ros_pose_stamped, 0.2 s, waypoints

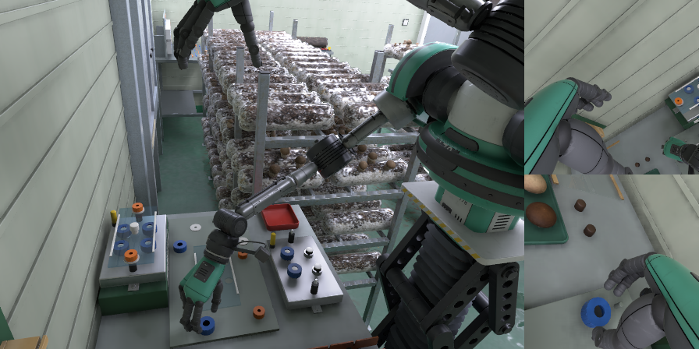R 570 -16 48, 1 1 -100, 72 70 1, 47, tips 15 16 124, 24 78 125, 6 78 125, -10 40 66, -21 39 60. L 533 -50 605, 0 0 -100, -100 0 0, 96, tips 15 12 123, 21 -106 124, 4 -106 125, -13 -107 122, -28 -104 102. Base. Camera 603 526 720, -22 -85 -48, -97 22 6
right_pose: {position: {x: 0.5700, y: -0.0160, z: 0.0476}, orientation: {x: 0.388, y: 0.922, z: 0.006, w: 0.001}}
right_gripper: {position: 0.0472}
right_thumb: {thumb_x: 0.0146, thumb_y: 0.0155, thumb_z: 0.1243}
right_index: {index_x: 0.0242, index_y: 0.0775, index_z: 0.1249}
right_middle: {middle_x: 0.0064, middle_y: 0.0779, middle_z: 0.1252}
right_ring: {ring_x: -0.0102, ring_y: 0.0399, ring_z: 0.0658}
right_little: {little_x: -0.0211, little_y: 0.0392, little_z: 0.0595}
left_pose: {position: {x: 0.5333, y: -0.0500, z: 0.6046}, orientation: {x: -0.707, y: 0.707, z: 0.001, w: 0.000}}
left_gripper: {position: 0.0960}
left_thumb: {thumb_x: 0.0150, thumb_y: 0.0120, thumb_z: 0.1231}
left_index: {index_x: 0.0211, index_y: -0.1057, index_z: 0.1242}
left_middle: {middle_x: 0.0039, middle_y: -0.1062, middle_z: 0.1253}
left_ring: {ring_x: -0.0126, ring_y: -0.1069, ring_z: 0.1215}
left_little: {little_x: -0.0281, little_y: -0.1044, little_z: 0.1022}
base: {forward: 0.0000, left: 0.0000, turn_left: 0.000}

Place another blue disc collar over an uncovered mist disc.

right_pose: {position: {x: 0.5692, y: -0.0162, z: 0.0397}, orientation: {x: 0.388, y: 0.922, z: 0.006, w: 0.001}}
right_gripper: {position: 0.0474}
right_thumb: {thumb_x: 0.0143, thumb_y: 0.0148, thumb_z: 0.1243}
right_index: {index_x: 0.0241, index_y: 0.0784, index_z: 0.1248}
right_middle: {middle_x: 0.0065, middle_y: 0.0785, middle_z: 0.1251}
right_ring: {ring_x: -0.0104, ring_y: 0.0401, ring_z: 0.0659}
right_little: {little_x: -0.0216, little_y: 0.0401, little_z: 0.0586}
left_pose: {position: {x: 0.5328, y: -0.0503, z: 0.6049}, orientation: {x: -0.707, y: 0.707, z: 0.000, w: 0.000}}
base: {forward: 0.0006, left: -0.0001, turn_left: 0.000}
